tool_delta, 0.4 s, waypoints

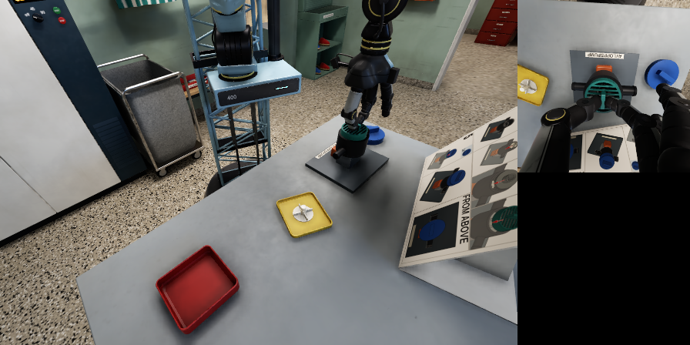R 249 351 580, 0 100 0, 75 0 66, 3, tips 0 -16 175, 30 97 176, 0 10 177, -30 101 174. Camera 505, -4 67 74, 100 6 0

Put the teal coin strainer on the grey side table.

R534459478500500500497t500507497i500497501m500487494r500494502
